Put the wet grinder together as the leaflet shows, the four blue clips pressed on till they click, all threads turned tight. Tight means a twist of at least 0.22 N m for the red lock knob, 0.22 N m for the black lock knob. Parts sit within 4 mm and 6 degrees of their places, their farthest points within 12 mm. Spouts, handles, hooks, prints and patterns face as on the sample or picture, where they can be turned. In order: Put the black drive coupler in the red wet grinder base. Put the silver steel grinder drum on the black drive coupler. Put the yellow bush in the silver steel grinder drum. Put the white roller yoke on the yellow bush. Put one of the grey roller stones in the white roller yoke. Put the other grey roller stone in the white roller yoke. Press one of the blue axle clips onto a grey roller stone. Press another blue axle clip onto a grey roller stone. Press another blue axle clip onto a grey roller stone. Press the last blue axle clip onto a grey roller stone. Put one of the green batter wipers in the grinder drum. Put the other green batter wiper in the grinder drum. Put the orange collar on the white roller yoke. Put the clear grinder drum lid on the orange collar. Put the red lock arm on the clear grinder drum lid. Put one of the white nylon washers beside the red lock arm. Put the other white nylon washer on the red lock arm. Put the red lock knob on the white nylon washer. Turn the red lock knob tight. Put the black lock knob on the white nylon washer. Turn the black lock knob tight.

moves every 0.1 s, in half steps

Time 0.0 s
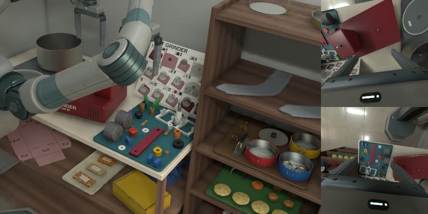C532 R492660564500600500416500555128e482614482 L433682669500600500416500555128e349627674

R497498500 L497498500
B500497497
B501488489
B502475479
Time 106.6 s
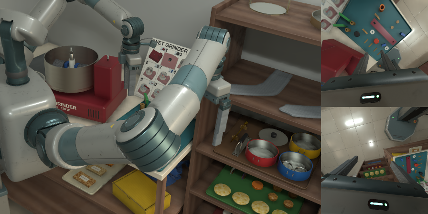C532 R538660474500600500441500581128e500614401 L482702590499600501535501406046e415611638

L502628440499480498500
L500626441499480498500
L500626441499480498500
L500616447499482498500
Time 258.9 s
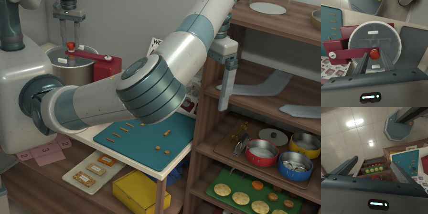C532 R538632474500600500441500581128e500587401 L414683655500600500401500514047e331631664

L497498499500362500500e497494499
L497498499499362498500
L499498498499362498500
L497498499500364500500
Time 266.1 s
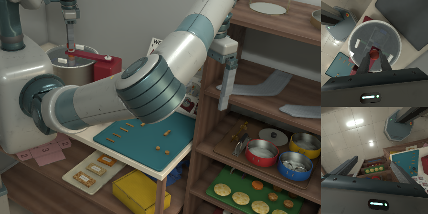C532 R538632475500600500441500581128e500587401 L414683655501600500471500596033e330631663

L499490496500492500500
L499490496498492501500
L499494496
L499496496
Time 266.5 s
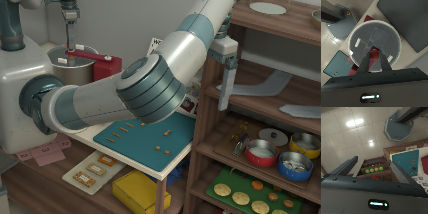C532 R538632475500600500441500581128e500587401 L414683655500600500466500594033e330631664

L499498496500498500500
hold
hold
hold
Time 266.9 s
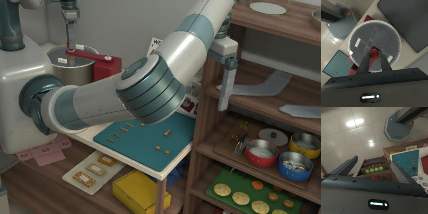C532 R538632474500600500441500581128e500587401 L414683655500600500466500594033e331631664

L499498496500500500514
hold
hold
hold
L498498501500476500500
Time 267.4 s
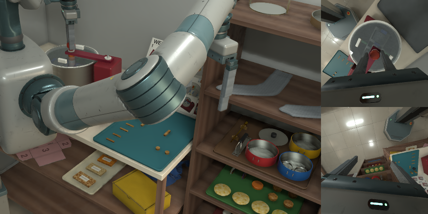C532 R538632474500600500441500581128e500587401 L414683655500600500466500594047e331631664

L497498499500436500500
L497498499500396500500e500496500
L497500499500374500500
L499498498500366500500
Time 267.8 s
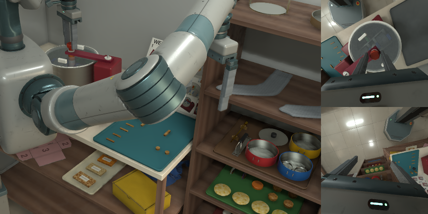C532 R538632474500600500441500581128e500587401 L414683655500600500427500568047e331631664

L499498498500364500500e500492500
L499498498500362500500
L497498499499362498500
L497500499499362498500
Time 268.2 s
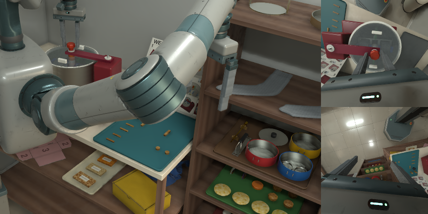C532 R538632474500600500441500581128e500587401 L414683655500600500400500497047e331630663

L497500499500362500500e497494499
L497498499500364500500
L499498498500364500500
L499498498500364500500
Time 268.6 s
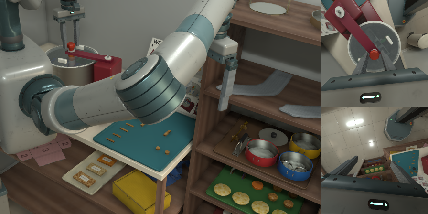C532 R538632474500600500441500581128e500587401 L414683655500600500431500427047e330630663

L499498498500362500500e500494500
L497498499500362500500
L497498499500362500500
L497498499500362500500
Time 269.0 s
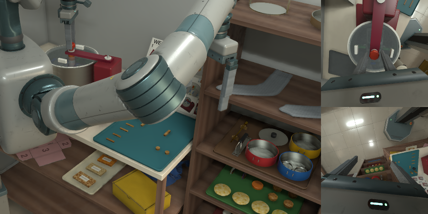C532 R538632474500600500441500581128e500587401 L414683655500600500503500400047e330629663

L497498499500364500500e497494499
L499498498500364500500
L499500498500364500500
L499498498500362500500
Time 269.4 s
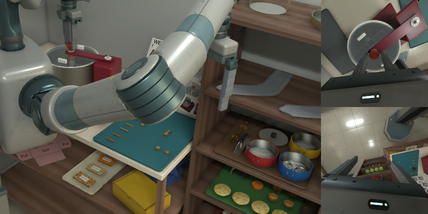C532 R538632474500600500441500581128e500587401 L414683655500600500573500431047e330628663

L497500499500362500500e499494498
L497498499500362500500
L497498499500364500500
L497498499500364500500
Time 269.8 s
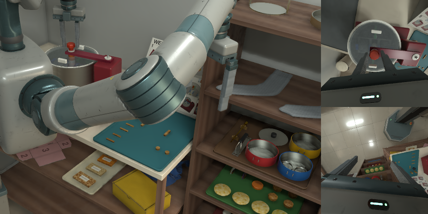C532 R538632474500600500441500581128e500587401 L414683655500600500600500503047e330628663

L499498498500364500500e502492499
L499498498501362502500
L499498498501362502500
L497498497500386500500
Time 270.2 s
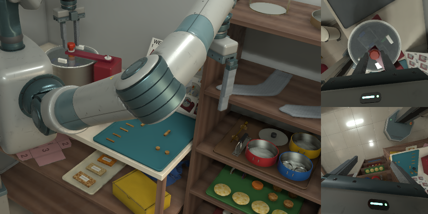C532 R538632474500600500441500581128e500587401 L414683655500600500568500573047e330627663

L497498499500428500500
L497498499
hold
L499500498500498500472
